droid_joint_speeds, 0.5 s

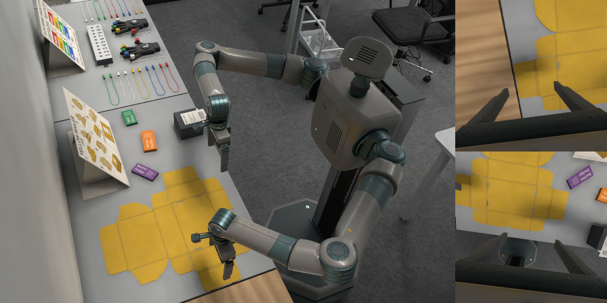R joints 94 33 -84 115 -83 96 -97, 524 -118 225, -1 0 -100, 0 -100 0, 128. L joints 93 41 -101 94 93 -78 53, 647 234 107, 0 -5 -100, 1 -100 5, 122. Torso joints 719. Base. Camera 916 844 1427, -27 -60 -75, -93 37 4

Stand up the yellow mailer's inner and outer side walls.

[-0.22, 0.15, -0.12, -0.37, -0.25, -0.21, -0.53, 0.02, -0.05, -0.01, -0.05, -0.02, -0.04, 0.08, 0.00, 0.05, -0.004, 0.000, 0.000, 0.000]
